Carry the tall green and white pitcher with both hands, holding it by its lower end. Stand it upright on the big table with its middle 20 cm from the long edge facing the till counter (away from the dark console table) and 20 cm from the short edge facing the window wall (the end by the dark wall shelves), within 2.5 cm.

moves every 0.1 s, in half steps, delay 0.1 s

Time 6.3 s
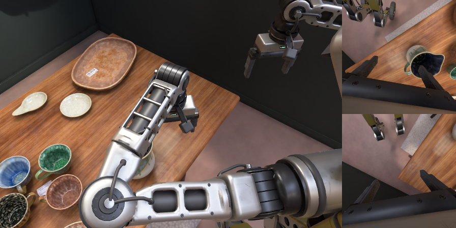C552 R570633386500600500401500485110e640590372 L498653347500600500401500485110e469606281

hold
Re498512507
Re496530517
Re495542521
Re491546519
Re487548518
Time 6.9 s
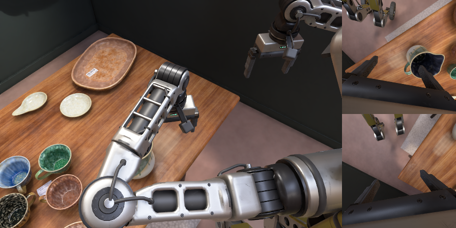C552 R570633386500600500401500485110e639595375 L498653347500600500401500485110e469606281

R499502499500502500495e485548516 L499500499500498500495
R498508491497508500500e490530509 L496508487496488498500
R494514481494514500500e496514504 L494518473493476498500
R490520471492524500500e493514504 L489528458489464497500
R487528463489532500500e493514504 L487534447485454495500
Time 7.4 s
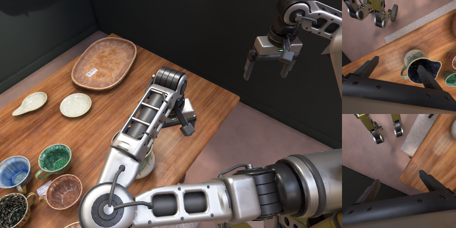C552 R569635383500600497400500494105e637605379 L497656343501600496404500473105e469608279

R483534458487538501500e496518504 L484538441482446492500
R479538457486540502497 L481538441482440489500
R474540456484542504500 L480538443482438487500
R469540458484542504500 L477538445484440485497
R468540459484542506500 L474536448486440485500
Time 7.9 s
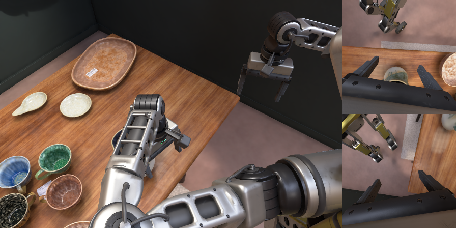C552 R563645371495599485405500530102e635610380 L492667327517597485432500427105e476599266

R465542462483542508500 L471532453489440483500
R462544464484544509500 L469530460491440481500
R455546466485544511500 L466530466492440480500
R450546467484544515500 L462528470495440480500
R446550471482544516500 L457526474498440480500
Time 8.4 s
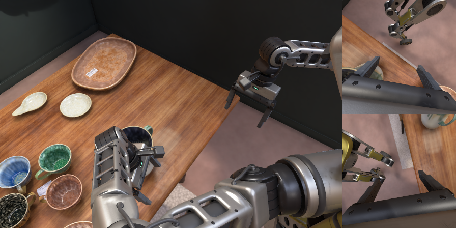C552 R552657361478595476425500566102e634619381 L484675316542591494484500401102e482594259

R440554473484546518500 L453524484499440479500
R432556476485548522500 L447522492502440479500
R423562481486550526500 L438522500505442479500
R417568484487550531500 L430520513509444481500e482550489
R411572489489548535500 L425522528509448483500e478570488
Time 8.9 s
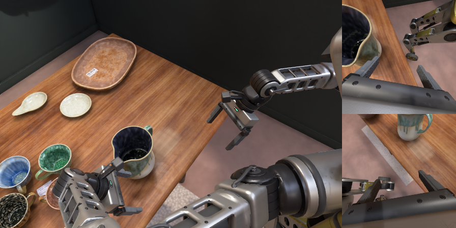C552 R534673355449583479462500592102e632632381 L468682313555580524540500408102e482598256

R410574496490546539500 L426522541508458485500e475584496
R412576502493540542500e477606466 L434526558508472488500e465580521
R418574505495532545500 L443530571506486492500e461562552
R436566507498522542500 L459534573503500497500
R457556507501514537500 L477536567501512501500
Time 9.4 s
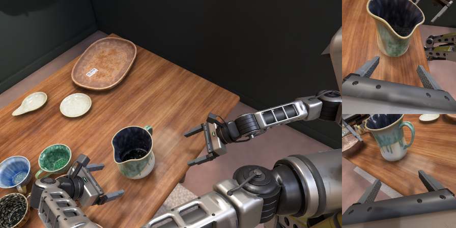C552 R510693354417556497497501600102e626656373 L450689328554571545564500423102e473618260

R476540506502508526500 L492530551500514503500
R488526505501504516500 L499522531499512501500
L501512516
R500504503501500501500 L501504504500502503500
R500500500501500501500
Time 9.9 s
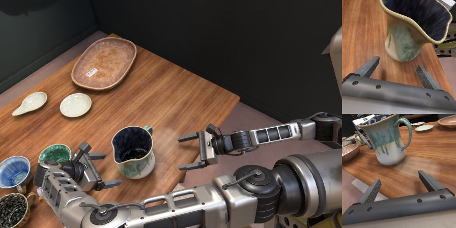C552 R505700354409541501501500600102e627673363 L449695338558572539556500417102e467625275

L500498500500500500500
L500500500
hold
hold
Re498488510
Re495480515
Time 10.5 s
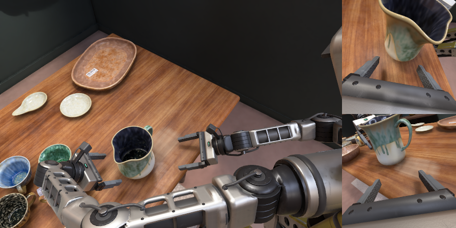C552 R505700354409540501501500600102e627674363 L449695338558572539556500417102e467625274

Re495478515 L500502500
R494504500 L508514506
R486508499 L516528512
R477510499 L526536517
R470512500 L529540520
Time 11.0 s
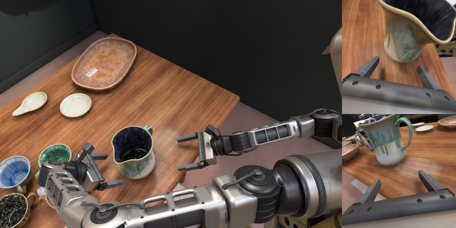C552 R504701354409540501501500600102e625670365 L450698339558572539556500417102e467625275

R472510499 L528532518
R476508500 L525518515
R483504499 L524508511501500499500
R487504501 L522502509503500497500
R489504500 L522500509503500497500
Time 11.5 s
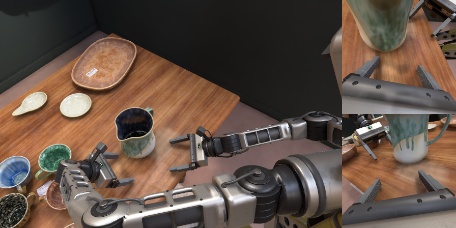C552 R497704354409540501501500600102e618669362 L458705343558571539556500417102e467626277

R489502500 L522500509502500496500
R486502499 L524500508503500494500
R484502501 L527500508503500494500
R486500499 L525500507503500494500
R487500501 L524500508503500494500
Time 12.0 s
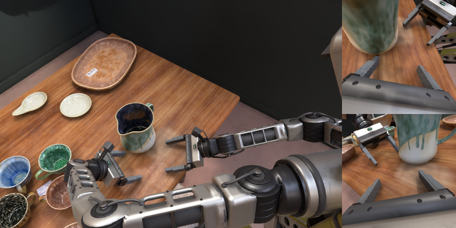C552 R493704354409540501501500600102e614668360 L464705346561568541556500417102e467626277

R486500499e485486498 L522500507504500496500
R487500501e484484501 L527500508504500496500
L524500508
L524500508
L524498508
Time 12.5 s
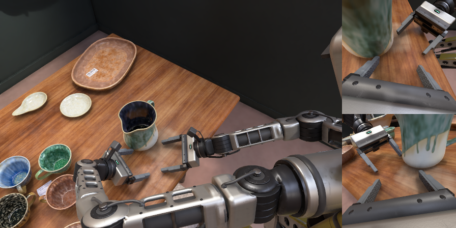C552 R490704354409540501501500600102e610666360 L471705348563564543557500418102e467626276

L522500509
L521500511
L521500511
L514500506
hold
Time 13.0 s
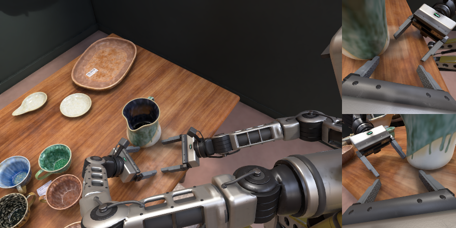C552 R490704354409540501501500600102e611666360 L477705350563564543557500418102e467625275

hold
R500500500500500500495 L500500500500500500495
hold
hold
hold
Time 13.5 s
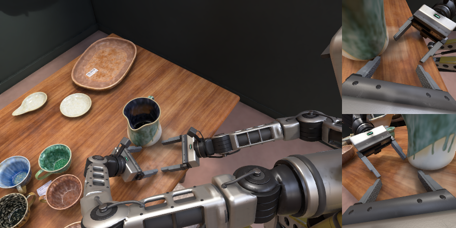C552 R490704354409540501501500600097e611666360 L478705351563564543557500417097e467625275

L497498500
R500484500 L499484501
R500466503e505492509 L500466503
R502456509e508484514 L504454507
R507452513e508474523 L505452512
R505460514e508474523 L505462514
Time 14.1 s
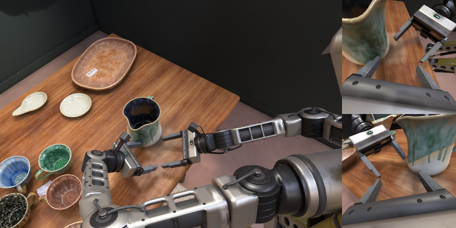C552 R491697355409540501501500600097e611664361 L478697352563564543557500418097e468623273

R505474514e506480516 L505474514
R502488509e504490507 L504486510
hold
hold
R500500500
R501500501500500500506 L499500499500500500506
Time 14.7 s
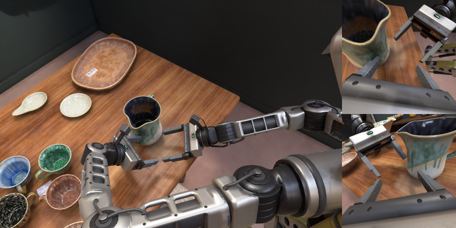C552 R492692358409540501501500600097e613659365 L479692354563564543557500418097e468623272

R507502505 L485500495500502500500
R512502508500502500500 L463502493500504500500
R515506516500504500500 L446506498500506500500
R517510528500506500500 L433508504500508500500
R515516537500508500500 L433512521500508500500
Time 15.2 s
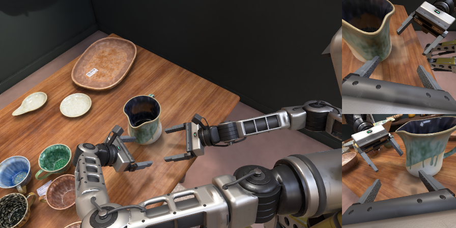C552 R494693360409540503503500600103e615661366 L472693353564564542554500416103e467624275

R511520544500508500500 L436518537500508500500
R504524551500506500500 L450522552500508500500
R496524552500506500500 L465526562500508500500
R492524548500506500500 L483526564499508501500
R488524543500506500500 L499526561499506501500
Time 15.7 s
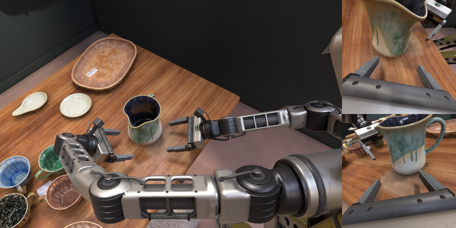C552 R496698372409540509509500600103e617661366 L456698364568564536547500412103e466635297

R489518532500504500500 L506520548501504501500
R492510521500504500500 L509514530501504501500
R495504510 L505506514
L503502506500500500500
hold
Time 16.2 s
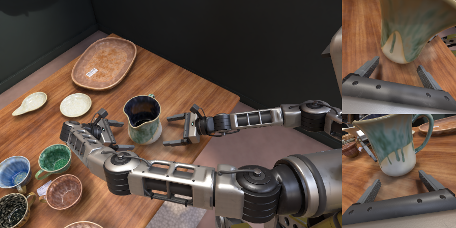C552 R493702380409540512513500599103e612659365 L457702375569564533543500410103e469641311

hold
hold
hold
Re501500507 Le499508493
Re504504510 L500498500e496512490
R501498501e505510509 Le495512488
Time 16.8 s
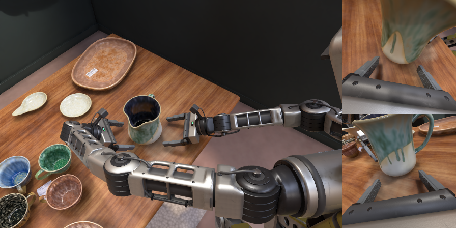C552 R493702379409540512513500599103e612659365 L458702375569564533543500410103e469642310

Re507512510 Le495512488
Re505514512 Le495516488
Re505516512 Le493518487
Re505516512 Le495520486
Re504516513 L500498500e495522488
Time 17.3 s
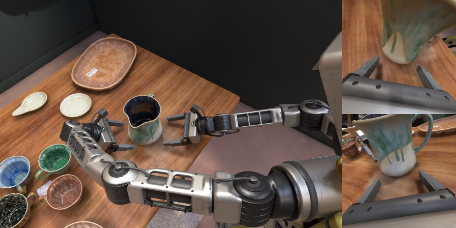C552 R494702380409541512513500599103e613663368 L458702375569564533543500410103e467646307

Re504516513 Le495524488
Re502518511 Le498526489
Re504516510 Le496526490
Re501514510 Le498528491
Re502514509 Le499530493
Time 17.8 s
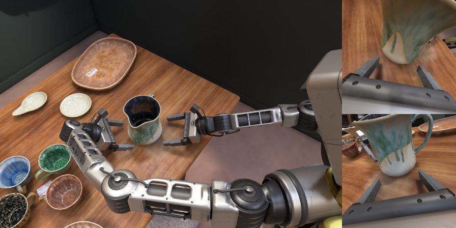C552 R494702380409540512513500599103e615667371 L458702375569564533543500410103e466652304

Re501512507 Le497526494
R500500500e501512507 L500502500e499524496
Re500510506 Le500520497
Re500506503 Le499516499
R500500500e499504501 L500500500e499510499
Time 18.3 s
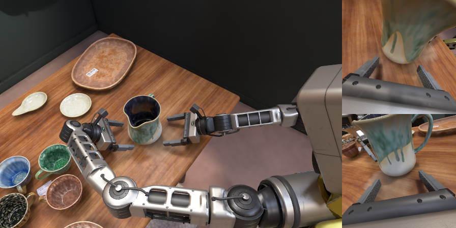C552 R494702380409541512513500599103e615671373 L457702375569564533543500410103e466659302

hold
R500502500
hold
hold
R500508506 L508508512500504500500
R500514511500498500500 L517514522500510500500
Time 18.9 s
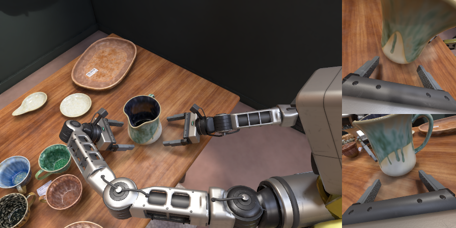C552 R494702380409540512513500599103e615671373 L457702375569564533543500410103e466661302

R494514511 L520516522499510501500
R487506509501498499500 L521510514499508501500
R484504504 L522504507500504500500
R483502505 L525502507
R481502503 L524500505
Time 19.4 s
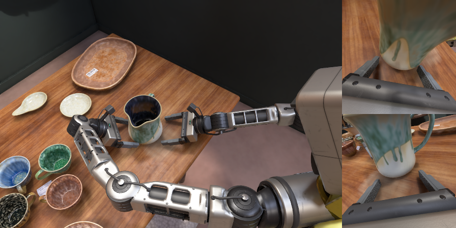C552 R491705382409541511512500599103e612668372 L463705379571565528537500407103e467662307

R484502504500498500500 L522500504
R491500502e489496494 L523498501
Re499506499 L525498501
L532498503
L537498504
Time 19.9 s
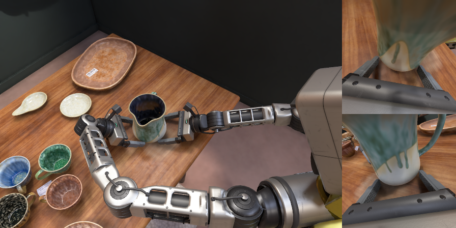C552 R489705383410541511512500599104e609667370 L468705380570565529539500408105e466661302

L541498506
L544498506
hold
R484494485500498503505 L535498500500514494505
hold
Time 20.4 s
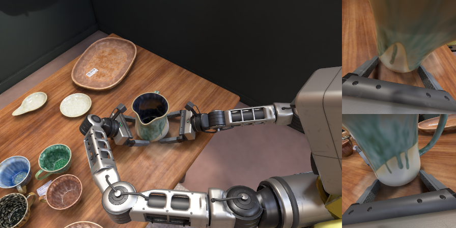C552 R490705385410542512513499599106e610667371 L471705381567566532543501410107e466661299

R482492484 L534496501
R484476485 L534480501
R484458488 L535462503
R486446491 L538452506
R490444495e497458500 L541450512
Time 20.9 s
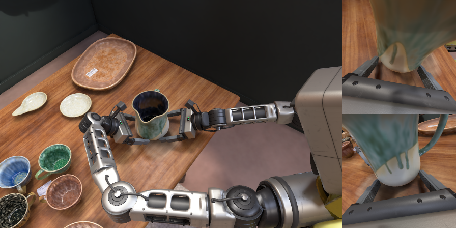C552 R491702385410543512513500599106e610665372 L471701381567567532542500409107e466660299

R493454498e500468500 L543458515
R492468497 L542472513
R488482492 L538486509
R484488488
hold
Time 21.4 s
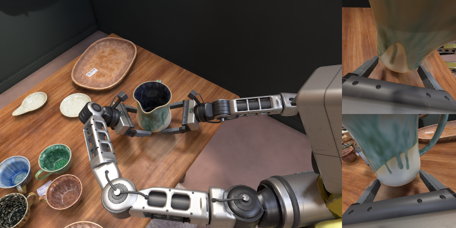C552 R493693387411543512514500599106e613658374 L473693384568567531542500409107e466658301

hold
R493482498 L542486513
R505472512 L555476528
R520470528500494506500 L570474544
R528474539 L580478554
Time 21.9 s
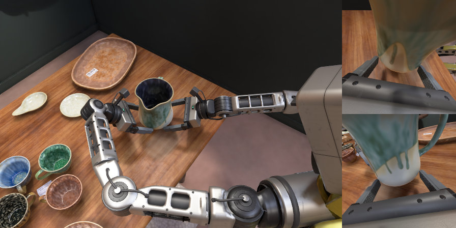C552 R495691390411543512514500599106e615656375 L475691387568566532542500409107e466658303

R539484551501494504500 L588488566503512494500
R544496557501494504500 L595500571
R543514556 L593516572
R537528553 L589532567502512496500
R524542535501494504500 L574544551
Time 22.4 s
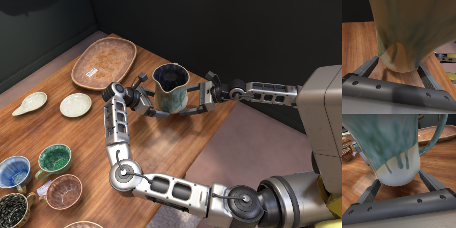C552 R510690408410542511512500599106e629663380 L491690404568566532543500410106e469659316

R509548519 L561550534
R494542503 L546544518
R488530492 L538534509e512512519
R482520487 L534524501e508504514
R481514485501494501510 L530518500502512496510e508510514
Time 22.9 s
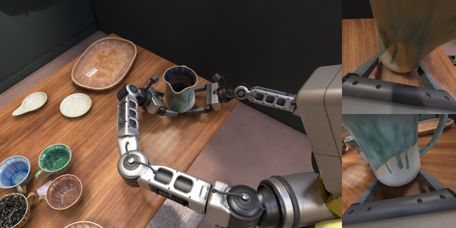C552 R518703416410542511512500599106e633675379 L498703412568566532543500410106e472664324

R485504484 L517508495e507512510
R495496483 L502500490502510496500e503502506
R515496484 L486496485
R537494487 L471490483
R563492494 L453478478
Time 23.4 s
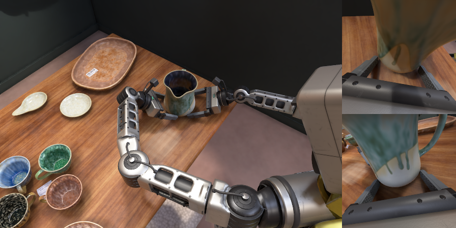C552 R518705414409541510511500599110e634677379 L498705411570565530539500408110e472664324

R572488493 L443468474
R570484493 L443460471
R558482493 L452458471
R541484495 L464464479
R527488497 L478474488
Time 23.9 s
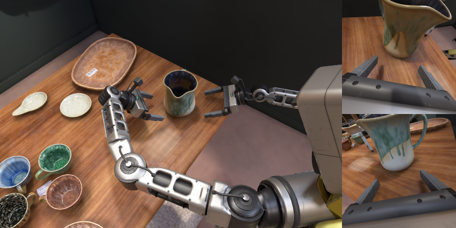C552 R536701412409541509510499599110e653674381 L484696404571564530538500408110e471661320

L490486495
hold
R500500500
hold
hold
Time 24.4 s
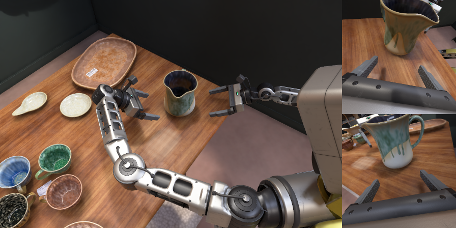C552 R539700412409541509510500600110e656673381 L481692402571564529538500408110e470660320

hold
hold
hold
hold
hold
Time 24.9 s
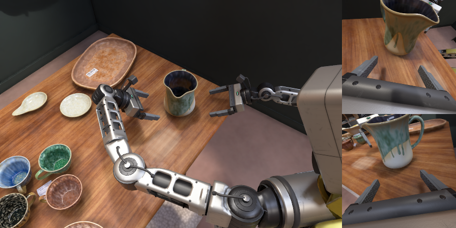C552 R539700412409541509510500600110e657673381 L481692402571564529538500408110e470660320

done
